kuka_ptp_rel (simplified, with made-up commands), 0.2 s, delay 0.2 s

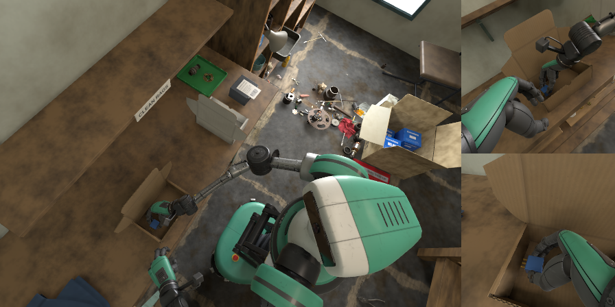R joints 65 -3 -84 65 31 -48 97, 524 237 846, -6 57 -82, 99 -4 -11, 25, tips 15 26 124, 23 65 126, 7 67 125, -10 43 56, -22 42 51. L joints -28 50 36 132 77 -62 2, 383 303 961, 7 -30 -95, -95 26 -15, 32, tips 15 -23 124, 23 -70 126, 6 -70 125, -10 -40 66, -21 -39 59. Torso joints 277. Base. Camera 310 240 1965, 9 -38 -92, -85 -52 13

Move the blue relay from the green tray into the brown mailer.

R: PTP_REL {A1 -0.15, A2 -0.04, A3 -0.22, A4 -0.28, A5 -0.12, A6 0.35, A7 0.12}
R: GRIP(10.6)
L: PTP_REL {A1 0.05, A2 0.05, A3 -0.03, A4 -0.05, A5 0.02, A6 0.00, A7 0.02}
